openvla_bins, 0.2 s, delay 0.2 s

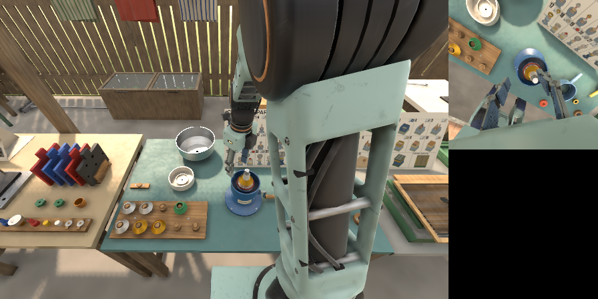R 48 56 666, 0 68 73, 67 -55 51, 70. Base. Camera 765, 0 -69 -73

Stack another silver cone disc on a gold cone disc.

88 145 138 129 130 129 129 128 128 128
